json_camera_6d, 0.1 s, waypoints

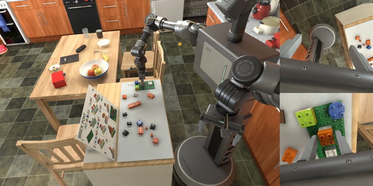R 20 -89 1565, 7 71 70, -8 -69 72, 41. L 282 153 697, 8 71 70, -85 -31 42, 110. Base. Camera 1078, -8 -71 -69
{"right": {"position": [0.020, -0.089, 1.565], "rotation": [-0.994, 0.107, -0.003, -0.077, -0.694, 0.716], "gripper": 0.041}, "left": {"position": [0.282, 0.153, 0.697], "rotation": [-0.513, 0.629, -0.583, -0.854, -0.309, 0.418], "gripper": 0.110}, "base": [0.000, 0.000, 0.000]}

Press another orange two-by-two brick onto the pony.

{"right": {"position": [0.019, -0.100, 1.554], "rotation": [-0.994, 0.106, 0.007, -0.069, -0.690, 0.720], "gripper": 0.041}, "left": {"position": [0.281, 0.153, 0.697], "rotation": [-0.516, 0.629, -0.581, -0.852, -0.311, 0.420], "gripper": 0.110}, "base": [0.000, 0.000, -0.001]}
